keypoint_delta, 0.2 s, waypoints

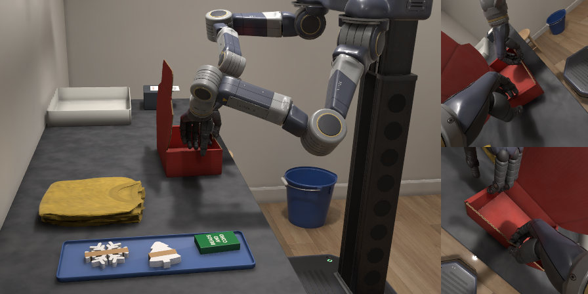R -13 521 1534, 21 98 7, -91 22 -35, 0, tips 17 40 123, 23 54 124, 5 52 123, -12 49 121, -27 52 109. L -38 488 1372, -2 100 2, 21 2 -98, 29, tips 15 -25 124, 21 -69 125, 4 -68 125, -13 -69 122, -28 -71 109. Base. Camera 1355, 1 33 94, 100 -3 0

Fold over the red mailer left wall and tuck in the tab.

R499502499502499502502500502t502528486i496482491m500497499r500497498l500500500 L501486494505498492502500500t500500500i500500500m499494505r500500500l500500500
